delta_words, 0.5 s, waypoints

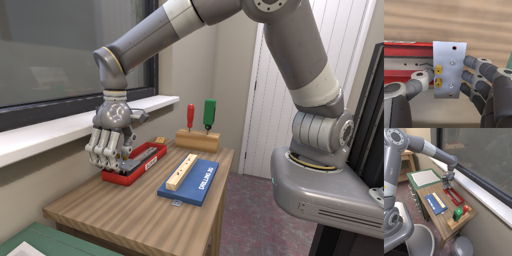R -213 273 540, -2 100 -4, -31 -4 -95, 50, tips 0 -37 175, 30 36 178, 0 36 178, -30 36 178. Camera 1200, 1 29 96, 100 -5 0

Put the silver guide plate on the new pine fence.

R right 27 up 24 away 4 cw 11 close 15t500522494i500487497m500487497r500487497
